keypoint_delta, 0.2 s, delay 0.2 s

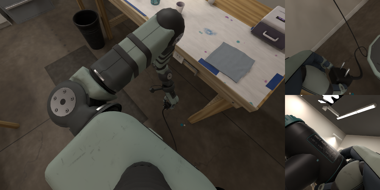R 397 294 -97, -52 66 54, -13 -69 72, 59, tips 13 5 104, 19 82 106, 3 72 105, -12 68 104. L 148 669 216, -10 99 -10, -68 1 73, 20, tips 12 -16 105, 13 -61 105, 5 -38 54, -9 -35 48. Base. Head 39 67. Camera 1397, 0 92 39, 100 0 0

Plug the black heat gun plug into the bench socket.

R500498501497489508502511487t506551482i497476502m501487498r501492499 L498490527506498465493498497t501493499i501506498m500500500r500500500 B500500500 E500500
